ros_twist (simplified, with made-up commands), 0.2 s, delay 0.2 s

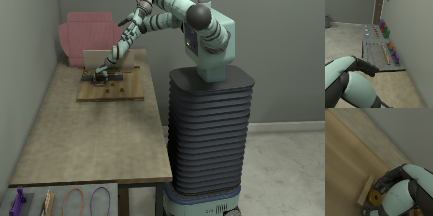R 529 -270 23, -1 0 -100, 96 -29 -1, 33, tips 13 16 105, 18 62 106, 3 63 105. L 484 234 458, 76 -17 -63, -2 -97 24, 81, tips 13 10 103, 18 -89 104, 3 -89 105. Base. Camera 718 1663 860, -24 -85 -46, -96 26 2

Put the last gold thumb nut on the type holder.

right_twist: {linear: {x: 0.000, y: 0.000, z: 0.000}, angular: {x: 0.00, y: 0.00, z: 0.00}}
right_gripper: {position: 0.021}
right_thumb: {thumb_x: 0.000, thumb_y: 0.025, thumb_z: 0.000}
right_index: {index_x: 0.000, index_y: -0.023, index_z: 0.000}
right_middle: {middle_x: 0.000, middle_y: -0.019, middle_z: 0.000}
left_twist: {linear: {x: 0.000, y: 0.000, z: 0.000}, angular: {x: 0.00, y: 0.00, z: 0.00}}
left_gripper: {position: 0.081}
left_thumb: {thumb_x: 0.000, thumb_y: 0.000, thumb_z: 0.000}
left_index: {index_x: 0.000, index_y: 0.000, index_z: 0.000}
left_middle: {middle_x: 0.000, middle_y: 0.000, middle_z: 0.000}
cmd_vel: {linear: {x: 0.000, y: 0.000}, angular: {z: 0.00}}
